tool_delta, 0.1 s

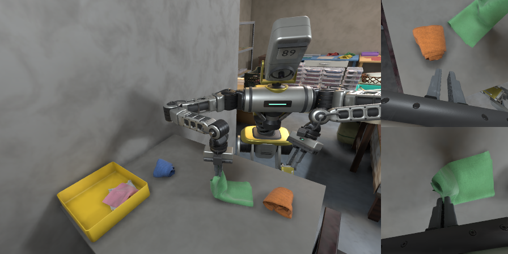R 72 531 600, -1 100 2, 97 2 -23, 2. L 369 507 601, -43 88 -19, -40 0 92, 14. Base. Camera 637, -4 45 89, 100 8 0

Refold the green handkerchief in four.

R500515501506500500501 L500500500 B500500500
